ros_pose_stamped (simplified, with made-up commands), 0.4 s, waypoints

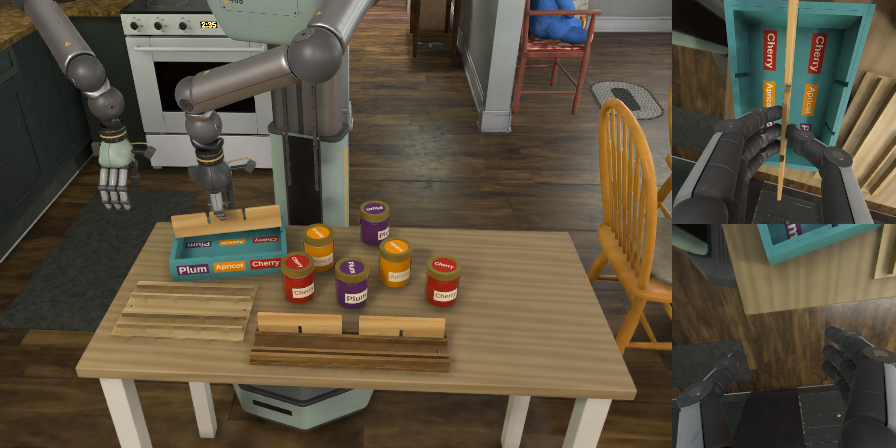R 396 -268 937, 1 0 -100, 97 25 1, 91, tips 0 -55 145, 23 54 146, 0 53 147, -23 54 147. L 382 -12 926, -11 -1 -99, 89 45 -10, 0, tips 0 9 144, 23 -9 146, 0 -8 146, -23 -8 146. Base. Camera 1441 691 1703, -78 -31 -55, -36 93 -2
right_pose: {position: {x: 0.3962, y: -0.2685, z: 0.9369}, orientation: {x: 0.611, y: 0.792, z: 0.004, w: 0.002}}
right_gripper: {position: 0.0906}
right_thumb: {thumb_x: 0.0000, thumb_y: -0.0552, thumb_z: 0.1452}
right_index: {index_x: 0.0230, index_y: 0.0536, index_z: 0.1464}
right_middle: {middle_x: 0.0000, middle_y: 0.0531, middle_z: 0.1467}
right_ring: {ring_x: -0.0230, ring_y: 0.0536, ring_z: 0.1468}
left_pose: {position: {x: 0.3822, y: -0.0124, z: 0.9262}, orientation: {x: -0.523, y: -0.850, z: 0.030, w: 0.044}}
left_gripper: {position: 0.0000}
left_thumb: {thumb_x: 0.0000, thumb_y: 0.0088, thumb_z: 0.1444}
left_index: {index_x: 0.0230, index_y: -0.0087, index_z: 0.1459}
left_middle: {middle_x: 0.0000, middle_y: -0.0080, middle_z: 0.1464}
left_ring: {ring_x: -0.0230, ring_y: -0.0076, ring_z: 0.1458}
base: {forward: 0.0000, left: 0.0000, turn_left: 0.000}

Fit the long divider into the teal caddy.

right_pose: {position: {x: 0.3962, y: -0.2680, z: 0.9370}, orientation: {x: 0.611, y: 0.792, z: 0.005, w: 0.002}}
right_gripper: {position: 0.0916}
right_thumb: {thumb_x: 0.0000, thumb_y: -0.0554, thumb_z: 0.1452}
right_index: {index_x: 0.0230, index_y: 0.0539, index_z: 0.1464}
right_middle: {middle_x: 0.0000, middle_y: 0.0534, middle_z: 0.1467}
right_ring: {ring_x: -0.0230, ring_y: 0.0539, ring_z: 0.1468}
left_pose: {position: {x: 0.3822, y: -0.0127, z: 0.9153}, orientation: {x: -0.524, y: -0.850, z: 0.029, w: 0.044}}
left_thumb: {thumb_x: 0.0000, thumb_y: -0.0212, thumb_z: 0.1254}
left_index: {index_x: 0.0230, index_y: 0.0079, index_z: 0.1382}
left_middle: {middle_x: 0.0000, middle_y: 0.0118, middle_z: 0.1358}
left_ring: {ring_x: -0.0230, ring_y: 0.0121, ring_z: 0.1350}
base: {forward: -0.0001, left: -0.0001, turn_left: 0.000}
